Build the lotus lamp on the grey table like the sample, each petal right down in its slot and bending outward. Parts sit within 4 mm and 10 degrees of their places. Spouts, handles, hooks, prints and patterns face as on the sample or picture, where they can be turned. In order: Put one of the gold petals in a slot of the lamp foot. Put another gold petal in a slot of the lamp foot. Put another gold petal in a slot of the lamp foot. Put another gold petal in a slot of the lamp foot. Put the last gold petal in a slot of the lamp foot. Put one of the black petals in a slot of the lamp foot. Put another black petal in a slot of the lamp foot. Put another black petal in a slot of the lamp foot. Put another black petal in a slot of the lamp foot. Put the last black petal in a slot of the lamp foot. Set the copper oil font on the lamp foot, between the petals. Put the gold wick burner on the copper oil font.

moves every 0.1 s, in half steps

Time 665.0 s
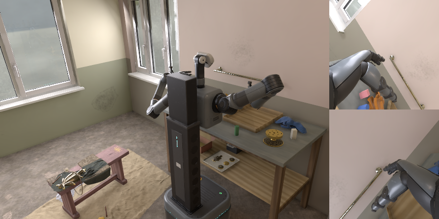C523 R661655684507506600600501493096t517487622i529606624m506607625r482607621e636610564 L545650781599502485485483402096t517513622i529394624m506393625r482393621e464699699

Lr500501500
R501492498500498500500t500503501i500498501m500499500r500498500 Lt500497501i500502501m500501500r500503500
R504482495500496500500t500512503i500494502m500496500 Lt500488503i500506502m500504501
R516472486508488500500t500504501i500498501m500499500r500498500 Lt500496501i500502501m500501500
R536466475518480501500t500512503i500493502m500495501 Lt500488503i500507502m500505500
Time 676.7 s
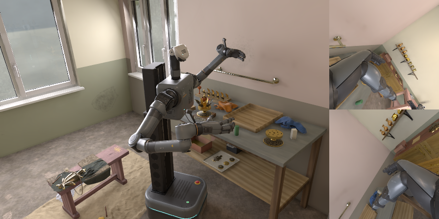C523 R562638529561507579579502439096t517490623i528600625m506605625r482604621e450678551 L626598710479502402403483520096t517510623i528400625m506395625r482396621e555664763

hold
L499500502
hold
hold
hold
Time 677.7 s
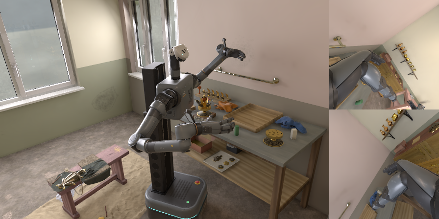C523 R562638529561507579579501439096t517490623i528600625m506605625r482604621e450678551 L626598711479502402403483520096t517511622i528400625m506395625r483407622e555664763

Lm500498500r504554455
Lr502529452
Lm500499500r500507471
Li500497499r500500489
Lr500500496
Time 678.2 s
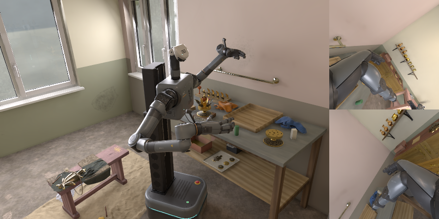C523 R561638529561507579579501439096t517490623i528600625m506605625r482604621e450678551 L626598711479502402403483520096t517512622i529396624m506393625r487460569e555664763

hold
hold
hold
L500488500502494501500t500491502i500502501m500502500
L498472501506488502500t500485502i499507501m500508500
L495454503510478503500t500483502i499511501m500512500
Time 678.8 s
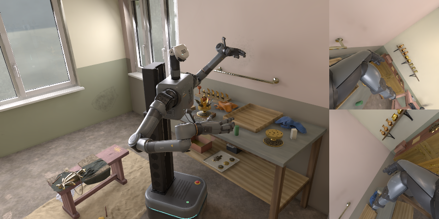C523 R562638529561507579579501439096t517490623i528600625m506605625r482604621e450678552 L626595711483504401403483516092t517505623i529397624m506396625r487460567e555662764

L492442508513468506500t500487500i499512500m500512500
L485448523516460509500t500488500i499511500m500512500
L483468539518454511500t500487500i499512500m500512500
L478502558517452513500t500484500i499512500m500512500
L472532571515452514500t500486500i499512500m500512500
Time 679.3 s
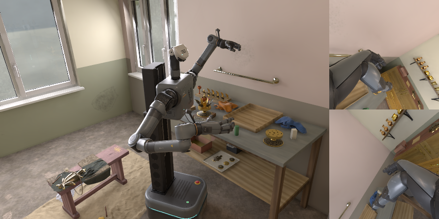C523 R561638529561506579579501439096t517490623i528600625m506605625r482604621e450678551 L624587718519518404406475476051t517483624i527417625m506416625r487460567e548651768

L471550581514452516500t500490500i499512500m500512500
L471556581514454518500t500499500i499512500m500512500
L471558581511454520500t500498500i500505500m500505500
L471560581509452521500i500505500m500505500e425510494
L472558579506452522500t500496499m500502499
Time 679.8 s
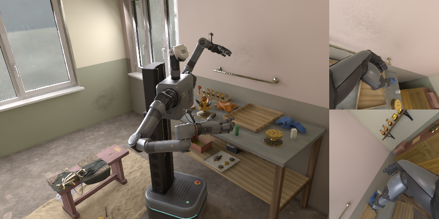C523 R561638529561507579579501439096t517490623i528600625m506605625r482604621e450678551 L618601739552532421428466439029t517475624i526430625m506429625r487460567e529656767

L472558579504452522500t501486496i499508498m500507497r500500498
L474558580502452521500t500498499i500502499m500502499r500500499
L476558580500452523500t501492498i500505499m500505499r500500498
L476558579496454522500t500507502i500497501m500499502r500500501e476510489
L476558579494454521500e482514491
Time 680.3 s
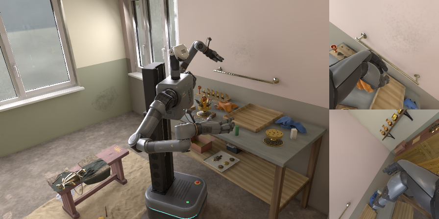C523 R561638529561506579579501439096t517490623i528600625m506605625r482604621e450678552 L611618764575547453474455414015t517467622i525436624m506435623r487460565e515657764

L478560581492452521500e475502491
L476560580490452520500
L474558578489452518500
L476560580487452517500
L478560581485452517500
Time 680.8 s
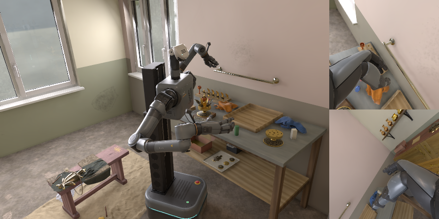C523 R561638529561507579579501439096t517490623i528600625m506605625r482604621e450678552 L605633785580556480517447417023t517473623i525433624m506433625r487460567e508656762

L480560582484452514500
L478560581482450512500
L478560581483450510500
L478560581481452507500
L478560581480452505500e521502508
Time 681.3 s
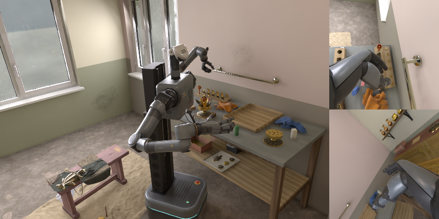C523 R561638529561506579579501439096t517490623i528600625m506605625r482604621e450678552 L598652811576564508558438448024t517473624i525433624m506433625r487460567e508653763

L480560582481452503500e526506509
L479560583479452500500
L480558582480452499500
L478560579480452497500
L480566571481452493500
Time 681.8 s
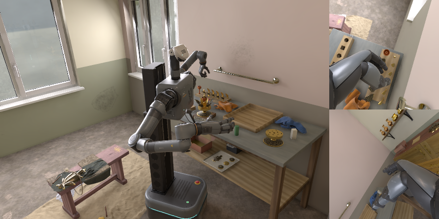C523 R561638529561506579579501439096t517490623i528600625m506605625r482604621e450679551 L592668834568568527572431492024t517473624i525433624m506433625r487460567e516654766

L485570562484452491500
L490580545484452489500e532528498
L495586526487456488500e521534493
L497592510489464489500
L500588500492472492500
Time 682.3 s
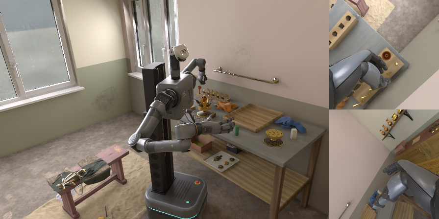C523 R562638529561507579579501439096t517490623i528600625m506605625r482604621e450678552 L590690845560567544560426530024t517473624i525433624m506433625r487460567e523661765

L499574498495484495500
L501558498499492498500
L501540498
L501524498
L498512499
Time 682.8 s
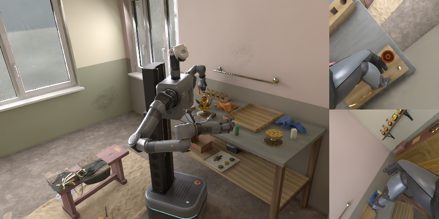C523 R561638529561507579579501439096t517490623i528600625m506605625r482604621e450678552 L590704845558566548555425536023t517473624i525433624m506434625r487460567e523667763

hold
Lm500497500
hold
Lm500496500
hold
Lm500495501
hold
Lm500495501
Lm500495501
hold
L498504499m500495501
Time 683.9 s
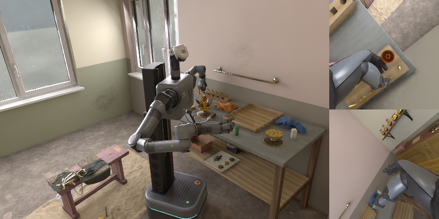C523 R561638529561506579579501439096t517490623i528600625m506605625r482604621e450678552 L590705845558566547556425537024t517473624i525433624m506434625r487460567e524666763

L501502496
L506502493
L512508495500502500500
L518514497
L520522501m500497500
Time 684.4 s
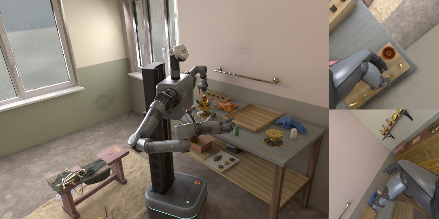C523 R561638529561506579579501439096t517490623i528600625m506605625r482604621e450678552 L593706844558567547556426536024t517473624i525433624m506432625r487460567e525667763

L521530506t500498500i500502500m500501500
L518534509t500496499m500501499
L512534510502500499500t500492498i500503499m500502499r500500497e516518494
L506528508t500490498i500504499m500501499e510516494
L501520504t500495499i500503499m500498500r500500497
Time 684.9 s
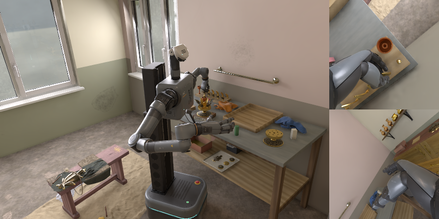C523 R561638529561506579579501439096t517490623i528600625m506605625r482604621e450678552 L597711846558567547556426536011t517466622i525436624m506442622r487460564e531668763

L498512501t501495499i500503500m500498501r500500497
Lt501496499i500503500m500498501r500500497
L496508499t500496499r500500497
Lt500495499i500503499m500499500r500500497
hold
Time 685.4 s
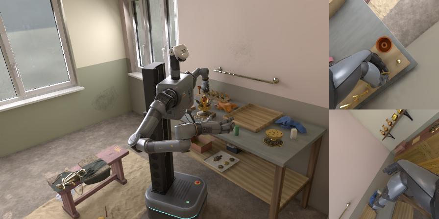C523 R561638529561506579579501439096t517490623i528600625m506605625r482604621e450678552 L597712846559566547556425535004t517463622i525441623m506444622r487460559e531668763

Li500502500m500499501r500499497
Lt500495499m500499501
hold
Lt501494499i500501500m500500501r500499499
Lt501493498i500502499r500498499
Li500502500m500501500
Lt501492498
Li500501500
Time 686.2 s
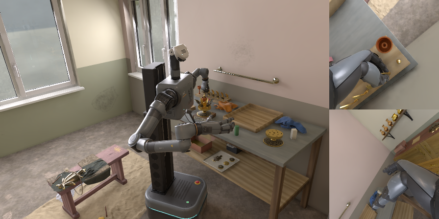C523 R561638529561507579579501439096t517490623i528600625m506605625r482604621e450678552 L597712846559566547556425535002t517463623i524445623m506445623r486457556e531668763

hold
Li500501500m500501500
hold
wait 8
L496498499498500501500t501485495i500504499m500503499r500501501
L496488499t502478491i499508497m500506497
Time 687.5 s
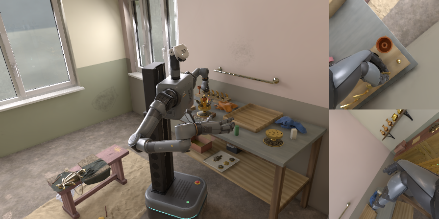C523 R562638529561507579579501439096t517490623i528600625m506605625r482604621e450678552 L597711846559566547556425536000t517461622i524445624m506447622r486457557e531668763

L496466501t502478491m500506497
L498442499499500502500t503479491i499511496m500508496
L500416500500502500500i499511495
L501404498500504500500i499512495m500510495r500499499e500464515
L505400491499512502500e501464513
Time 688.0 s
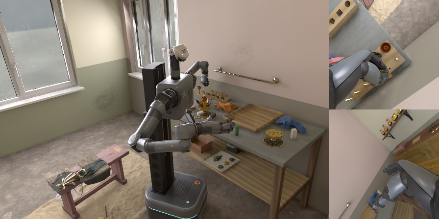C523 R562638529561507579579501439096t517490623i528600625m506605625r482604621e450678552 L597693846559567545557426535000t517458622i524445624m506446623r486457557e530661766

L508404479499520502500
L512428449499530504500
L517458417498538506500
L521488387498546506500
L522512367498550506500e458540480
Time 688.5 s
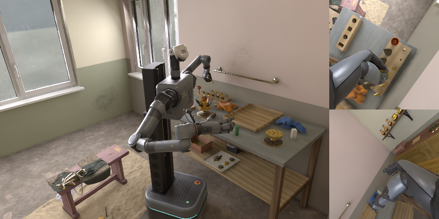C523 R561638529561507579579501439096t517490623i528600625m506605625r482604621e450678552 L601680824567570523569429514000t517458622i524445624m506446623r486457556e524658766

L521528354498550506500e461546475
L523532351498550506500e467538476
L527532350500552506500e477532479
L531530349500552506500e485518488
L535526352499552504500e490494499
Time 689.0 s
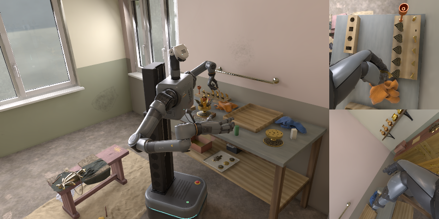C523 R561638529561507579579501439096t517490623i528600625m506605625r482604621e450678551 L608688784567574493572434479000t517458622i524445624m506446623r486457556e516667761

L539524351497554503500e504488507
L543518352497556503500e526496509
L548512356499558502500e547502511
L554504357500560500500e562492517
L552500363500558500500t502482492i499513494e570466525
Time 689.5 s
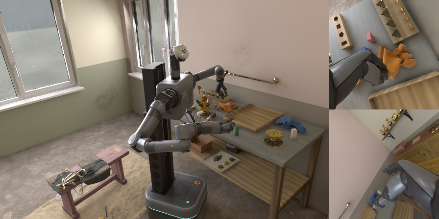C523 R562638529561507579579501439096t517490623i528600625m506605625r482604621e450678552 L619692748554576465556436448000t517458622i524445624m506446623r486457556e524665764

L552496363500558500500e585462523
L550492364501558498500e596472512
L549488366501558498500e607472503
L547486368502558499500e613460496
L546484370502556499500e621464482
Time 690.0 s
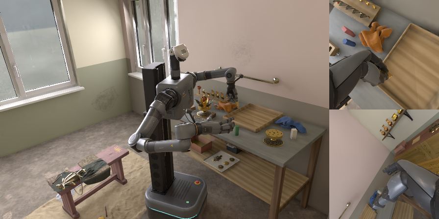C523 R562638529561507579579501439096t517490623i528600625m506605625r482604621e450678552 L632690707526578443517438423000t517458622i524445624m506446623r486457556e551655767

L544480371504556499500e622456471
L537480388504548499500
L533480403505542497500
L530482413505538497500e582458458
L533482418504536499500
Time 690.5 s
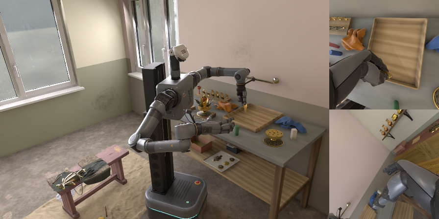C523 R561638529561507579579501439096t517490623i528600625m506605625r482604621e450679551 L640686682504581442487442419000t517458622i524445624m506446623r486457556e579642757

L534480420504536499500
L540478409507540498500
L548474395509546498500e588520406
L559468385509552498500e589496390
L565468385511554497500e577476386
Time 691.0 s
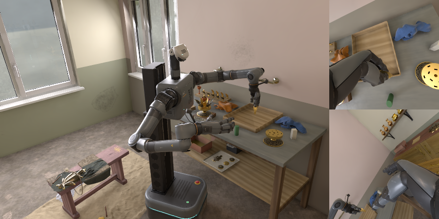C523 R562638529561507579579501439096t517490623i528600625m506605625r482604621e450678551 L653679654479585453452449429000t517458622i524445624m506446623r486457556e602646734

L570466389512552495500t503482493e567470377
L575464392510552494500
L579470395508554492500
L576476397508554492500
L563496407506550493500
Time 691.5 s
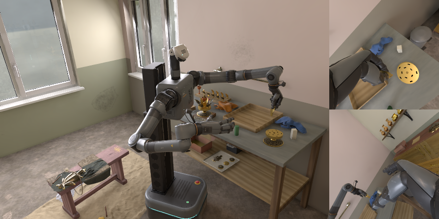C523 R562638529561507579579501439096t517490623i528600625m506605625r482604621e450678551 L672671626463590477421457457000t517459622i524445624m506446623r486457556e616637699

L549520420504544493500
L532552443502534492500
L518576465500524494500
L508584486497514497500
L505576497496506499500
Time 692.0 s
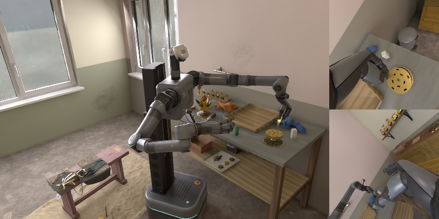C523 R562638529561507579579501439096t517490623i528600625m506605625r482604621e450678552 L678688615462592488411460478000t517459622i524445624m506446623r486457556e615639682

L502556501
L500532500
L498514499
hold
hold
hold
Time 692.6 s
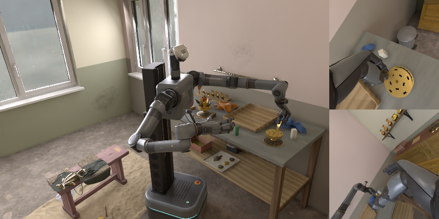C523 R562638529561507579579501439096t517490623i528600625m506605625r482604621e450679551 L678694615462592487411460478000t517459622i524445624m506446623r486457556e615643683

hold
hold
L502500501499502502500
L505502497498502506500
L503502497496500507500
L501504498
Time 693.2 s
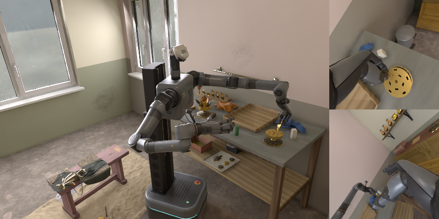C523 R562638529561507579579501439096t517490623i528600625m506605625r482604621e450679551 L679694614459590486412457479000t517459622i524445624m506446623r486457556e614643681

L499506502
L499508502
L501508502
L500510500
L500512500
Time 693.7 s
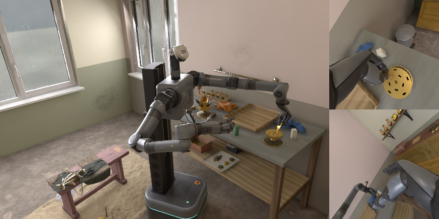C523 R562638529561507579579501439096t517490623i528600625m506605625r482604621e450679551 L679697614459590486412457479000t517459622i524445624m506446623r486457556e614644681

L500512500
L500510500
L499510502
L499508502t503483493i499513494m500510494
hold
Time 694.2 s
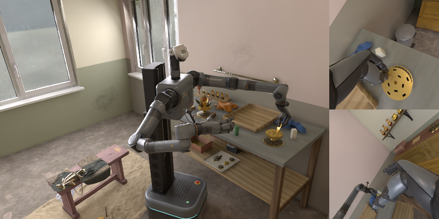C523 R561638529561507579579501439096t517490623i528600625m506605625r482604621e450678551 L679699614459590485412457479000t517459622i524445624m506447623r486457556e614645681

hold
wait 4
Lt501491497i499507498m500505498
L500500500t501500500i500501500m500501500
Lt500501500i500499500m500499500
Lt500501500i500498500m500498500
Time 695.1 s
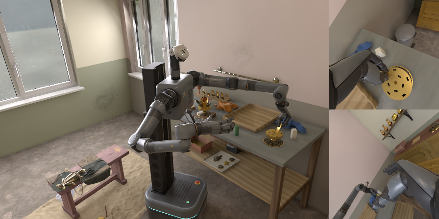C523 R561638529561507579579501439096t517490623i528600625m506605625r482604621e450679551 L679699614459590485412457479000t518461623i524444624m506446623r486457556e614645680

Lt500501500i500498500m500498500
Lt500502500i500497500m500497500
Lt500511500i501491500m500491500r500502504
Lt499511500m500490501r500501505
Lr500501505
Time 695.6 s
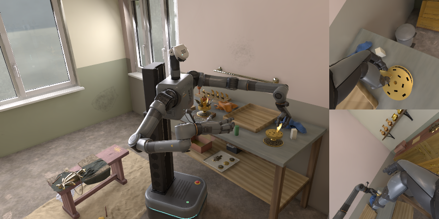C523 R562638529561507579579501439096t517490623i528600625m506605625r482604621e450679551 L679699614459590486412457479019t517471623i525435624m506436624r487458560e614645680

Lm500496501r500501506
L501498502i500499501
L503494503t500501501r500501504
L508486502i500499500
L515476504
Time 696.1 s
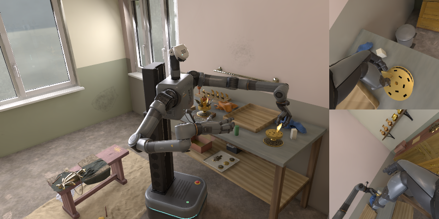C523 R562638529561507579579501439096t517490623i528600625m506605625r482604621e450679551 L680697615459590485412457479024t517474624i525433625m506434624r487460566e614644680

L519464505r500500501
L521452506
L518450503498496501500
L510458494491488504500
L502470484486482506500
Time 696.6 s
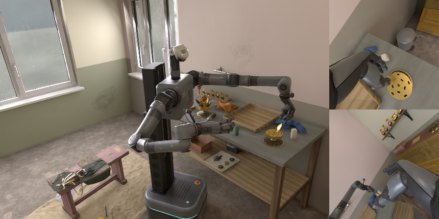C523 R561638529561507579579501439096t517490623i528600625m506605625r482604621e450678551 L684686614458588479415454476024t517474624i525433624m506433624r487460567e614637676

L497486474483472510500
L491498466480464513500
L487504463477462516500
L487504463476460518500
L489500464478456521500
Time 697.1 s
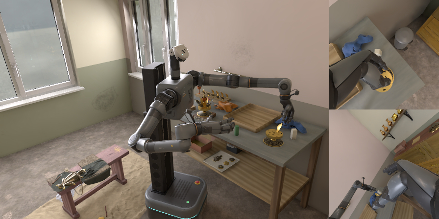C523 R561638529561507579579501439096t517490623i528600625m506605625r482604621e450679551 L681685604459575448434436461024t517474624i525433624m506433624r487460567e613639674

L492496469480456521500
L495492472482456522500
L499490475483456522500
L500488479485456523500
L500486484486454521500
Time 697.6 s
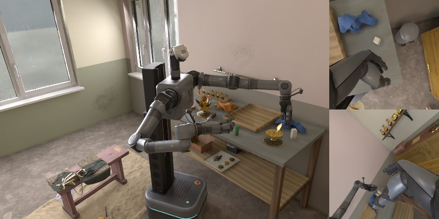C523 R561638529561507579579501439096t517490623i528600625m506605625r482604621e450679551 L681682597471558424464420452024t517474624i525433624m506433624r487460567e612640672

L503486488486454521500
L508484494488454522500
L509484498487454523500
L510484501490454522500
L513484506490454522500
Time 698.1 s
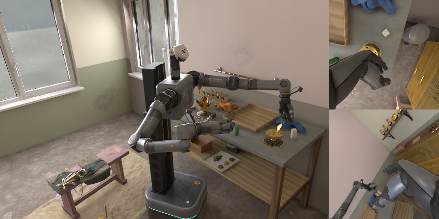C523 R561638529561507579579501439096t517490623i528600625m506605625r482604621e450679551 L684678595497545411503411455024t517474624i525433624m506433624r487460567e613643675

L512484510490456520500
L511488511493464517500e501514513
L508492508494476513500
L503496503498488508500
L502498501499496502500
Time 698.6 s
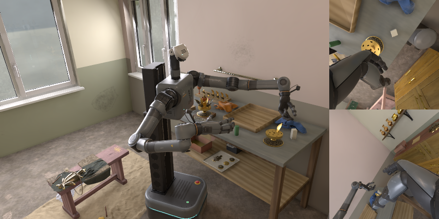C523 R562638529561507579579501439096t517490623i528600625m506605625r482604621e450678552 L687675597516541410527411464024t517474624i525433624m506433624r487460567e613645678

hold
hold
L502498507499490504500
L505494512495478509500
L511490522492464514500
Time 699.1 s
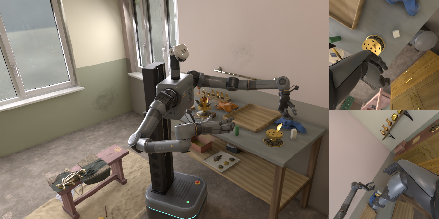C523 R561638529561506579579501439096t517490623i528600625m506605625r482604621e450678552 L688674598524540411535411470024t517474624i525433624m506433624r487460567e614646680

L516486531490452520500
L518488540491448525500
L517490544491448525500
L515492550489448524500
L516494556489446524500
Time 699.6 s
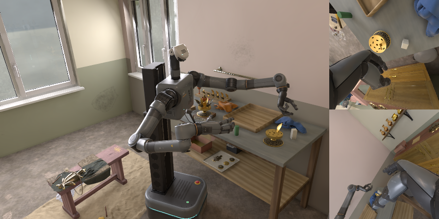C523 R561638529561506579579501439096t517490623i528600625m506605625r482604621e450678552 L694671611555541428561421502024t517474624i525433624m506433624r487460567e614651691

L512496561489446524500
L509498567487446525500
L505502574487448525500
L501504579487448525500
L497504584487448525500e481526561
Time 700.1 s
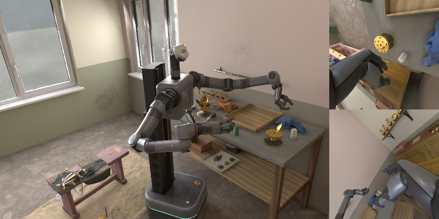C523 R562638529561507579579501439096t517490623i528600625m506605625r482604621e450678552 L696671632575550456566439543024t517474624i525433624m506433624r487460567e612656706

L494508588487446525500
L489510592486446527500
L486512598486446527500
L480516604484446527500
L476518610485446525500
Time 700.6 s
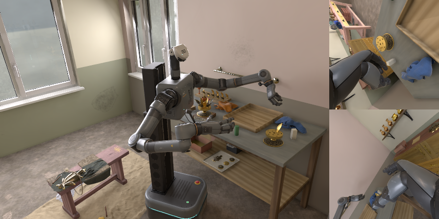C523 R562638529561507579579501439096t517490623i528600625m506605625r482604621e450678551 L692675659576564487547462580024t517474624i525433624m506433624r487460567e603661725

L474518611485446525500
L469520614485446525500e443514571
L463524618485446525500
L460528624483444522500
L457528625484444520500
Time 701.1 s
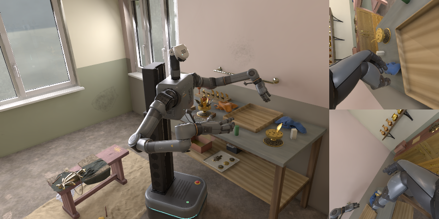C523 R562638529561507579579501439096t517490623i528600625m506605625r482604621e450678551 L681682692560579511506482598024t517474624i525433624m506433624r487460567e587664746

L452528628484444520500
L449530633485442519500e410506554
L446532635486442515500e407514545
L444534636486444513500e403516536
L441534637487442511500e401518527
